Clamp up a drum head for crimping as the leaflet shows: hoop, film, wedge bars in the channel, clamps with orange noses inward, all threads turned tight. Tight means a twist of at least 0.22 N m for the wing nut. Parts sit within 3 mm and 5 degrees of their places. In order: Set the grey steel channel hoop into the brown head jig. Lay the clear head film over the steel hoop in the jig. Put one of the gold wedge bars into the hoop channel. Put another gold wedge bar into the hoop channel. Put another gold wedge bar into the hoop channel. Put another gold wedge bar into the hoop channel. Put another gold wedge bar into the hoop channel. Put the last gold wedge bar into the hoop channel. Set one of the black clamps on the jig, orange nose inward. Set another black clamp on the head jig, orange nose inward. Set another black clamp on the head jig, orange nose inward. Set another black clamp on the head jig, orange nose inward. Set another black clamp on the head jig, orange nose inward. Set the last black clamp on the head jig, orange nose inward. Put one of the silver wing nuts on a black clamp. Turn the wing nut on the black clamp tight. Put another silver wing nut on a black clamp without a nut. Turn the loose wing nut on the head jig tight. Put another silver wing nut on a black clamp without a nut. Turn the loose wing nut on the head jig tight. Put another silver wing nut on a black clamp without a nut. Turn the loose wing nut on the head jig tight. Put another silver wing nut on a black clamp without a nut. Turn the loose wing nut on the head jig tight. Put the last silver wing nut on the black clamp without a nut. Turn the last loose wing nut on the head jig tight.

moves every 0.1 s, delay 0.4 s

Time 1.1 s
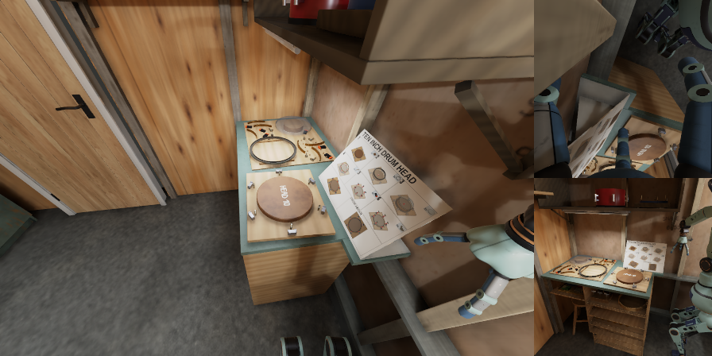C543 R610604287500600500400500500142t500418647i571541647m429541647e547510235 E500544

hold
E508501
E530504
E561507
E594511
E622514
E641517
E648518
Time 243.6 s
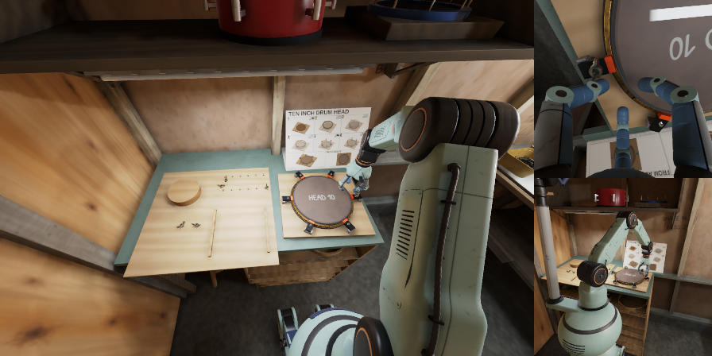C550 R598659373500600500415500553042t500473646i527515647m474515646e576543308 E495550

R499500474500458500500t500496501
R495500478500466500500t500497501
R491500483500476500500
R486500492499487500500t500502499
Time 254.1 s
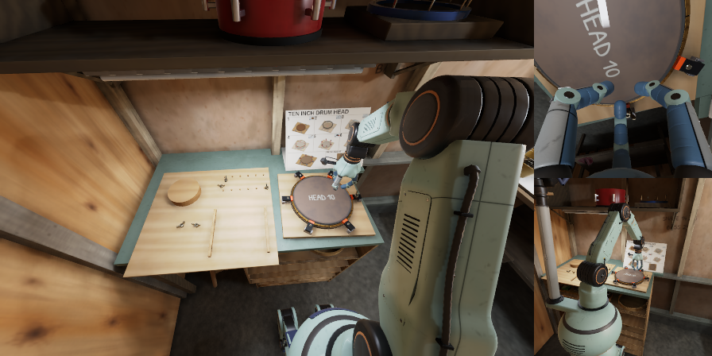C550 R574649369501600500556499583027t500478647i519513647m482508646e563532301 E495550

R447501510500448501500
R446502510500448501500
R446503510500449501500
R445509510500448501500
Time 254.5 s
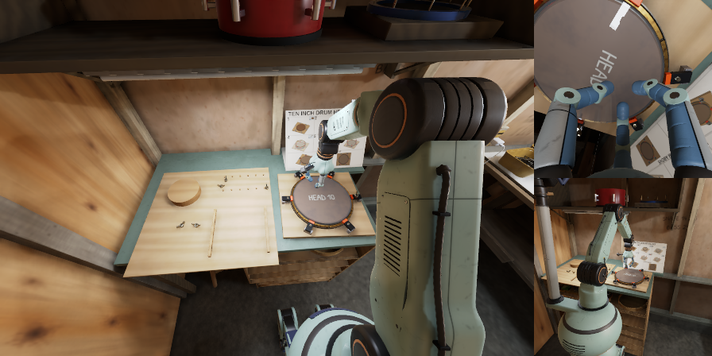C550 R550649373500600500480500598027t500478647i519511647m482510646e554534303 E495550

R447514511500450501500
R449520510500452500500
R453523509501456501500
R464520506501467501500
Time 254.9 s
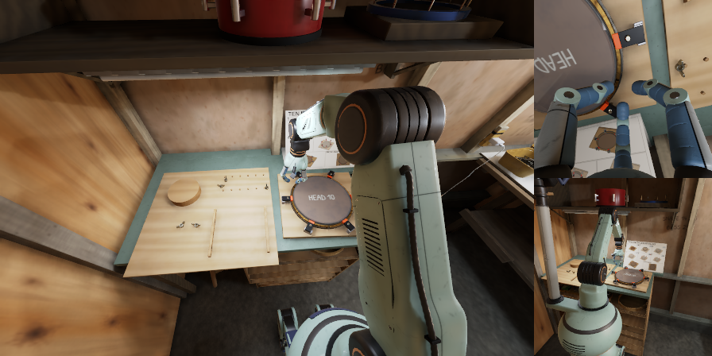C550 R529650377500600500422500563027t500478647i519511647m482510646e546538306 E495550

R477514504500478501500
R489507502500489501500
R497502501
hold
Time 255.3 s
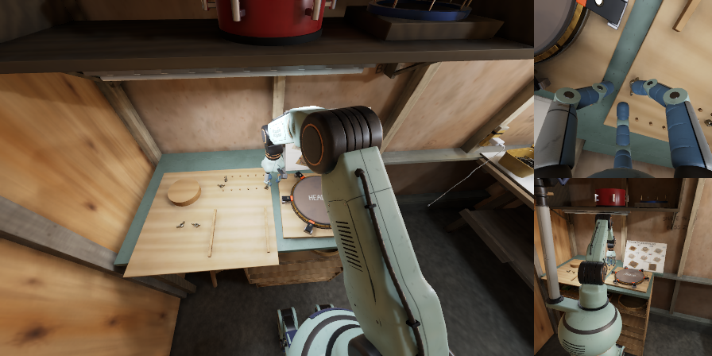C550 R508659381500600500400500498027t500478647i519511647m482510646e534548312 E495550

hold
R501511499500499500500
R500523498
R500524499500499500500
R500518500
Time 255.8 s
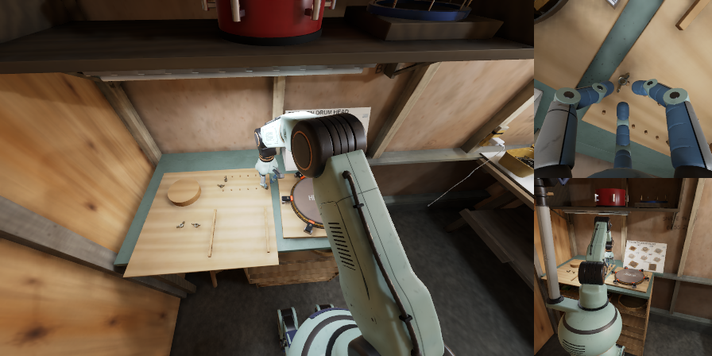C550 R503661382500600500401500484027t500478647i519511647m482510646e531553314 E495550

R500510500
hold
Rt500506500i495498500m504498500
Rt500502499i498499499m501500499
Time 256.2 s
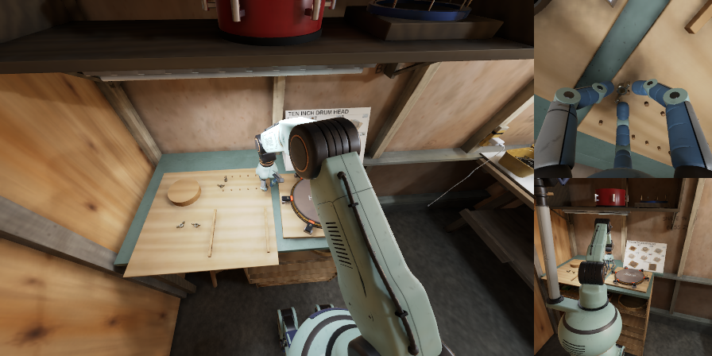C550 R503669381500600500402500482027t500478647i519511647m482510646e530556315 E495550

Rt500505498i494497498m506497498
Rt500505497i493496497m507496497
Rt500505498
hold
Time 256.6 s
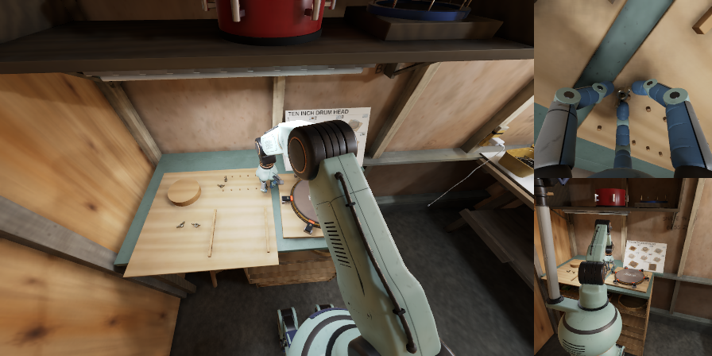C550 R503671382500600500402500482026t500479647i519510646m482510646e530558316 E495550

hold
R501488500500499500500
R505476501500498500500
R520467504500493500500t500503499
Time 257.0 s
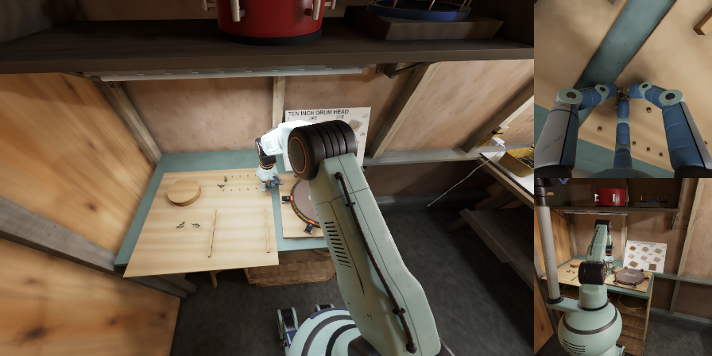C550 R503671381500600500402500482014t500482645i512507644m488507644e530558316 E495550

R536462507500487500500
R547464508500484500500
R552471509500482500500
R556481511500480500500
